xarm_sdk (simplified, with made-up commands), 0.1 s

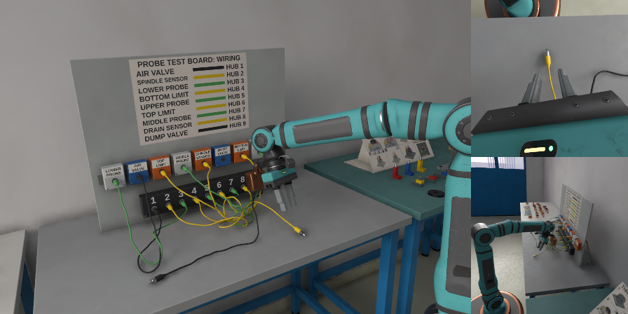R 537 55 88, -37 7 -93, 19 98 0, 33. Base. Camera 12 948 582, 61 -74 -30, -78 -62 -5
arm.set_servo_cartesian([537.4, 55.3, 88.2, -179.9, -22.1, 169.0])
arm.set_gripper_position(258)
base.move(0.0, 0.0, 0.0)

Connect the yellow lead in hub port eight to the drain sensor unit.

arm.set_servo_cartesian([521.2, 56.5, 65.1, -179.8, -22.2, 160.5])
arm.set_gripper_position(235)
